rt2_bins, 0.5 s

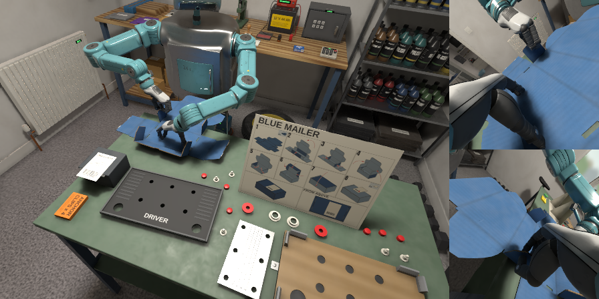R 444 -58 855, 6 -1 -100, 17 99 0, 0, tips 18 35 105, 20 50 106, 7 44 72. L 584 54 835, -5 -2 -100, 18 98 -3, 96, tips 12 11 123, 21 -102 126, 5 -101 124. Base. Camera 1263 419 1540, -70 -14 -70, -26 96 6

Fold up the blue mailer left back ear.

0 156 126 138 128 147 127 255 128 130 127 128 126 127 128 129 125 128 128 128 128 128 128 0 128 128 128 128 128 128 128 128 128 128 128 128
